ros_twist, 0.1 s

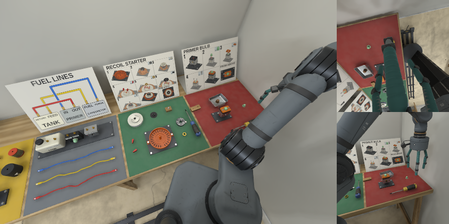R 586 -192 160, 1 0 -100, -35 -94 0, 100. Camera 5 192 772, 51 18 -84, 33 -94 0

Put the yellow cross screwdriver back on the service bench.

twist: {linear: {x: 0.002, y: 0.001, z: 0.083}, angular: {x: 0.00, y: 0.00, z: 0.00}}
gripper: {position: 0.100}
